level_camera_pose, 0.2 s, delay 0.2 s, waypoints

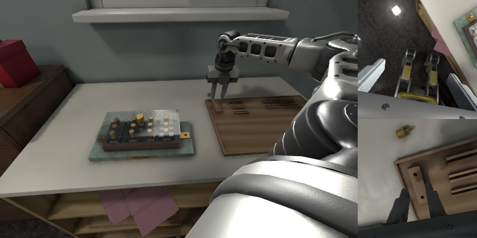R 161 360 547, 0 100 3, 100 0 2, 28. L -299 48 68, 0 100 0, 69 0 72, 110. Base. Head -46 42. Camera 428, 0 67 74, 100 0 0
R540590387500600503600500502028 L425512267500600500569500572110 B500500500 E500500

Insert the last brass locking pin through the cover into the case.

R539589394507597521594500466028
